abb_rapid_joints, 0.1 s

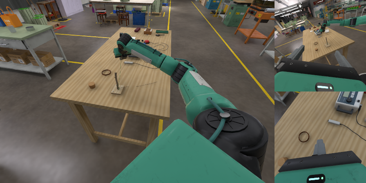R joints 64 50 -51 75 46 -73 -143, 793 -498 149, 57 -21 -79, -32 -95 1, 0. L joints 47 36 -17 125 -94 67 -31, 535 105 372, 37 -89 -25, -87 -24 -42, 110. Torso joints 604. Camera 117 -56 579, 54 -48 -69, -66 -75 0
T_ROB_R: MoveAbsJ [64.3,49.9,-50.9,75.5,46.3,-73.0,-143.4], vmax, fine, tool0;
T_ROB_R: g_MoveTo 0.0;
T_ROB_L: MoveAbsJ [47.0,36.0,-16.9,124.7,-93.9,67.1,-30.9], vmax, fine, tool0;
T_ROB_L: g_MoveTo 110.0;
Set_torso [603.7];

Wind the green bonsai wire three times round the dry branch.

T_ROB_R: MoveAbsJ [66.8,43.9,-52.1,71.2,45.3,-71.7,-145.9], vmax, fine, tool0;
T_ROB_L: MoveAbsJ [47.0,36.0,-16.8,124.7,-93.8,67.1,-31.0], vmax, fine, tool0;
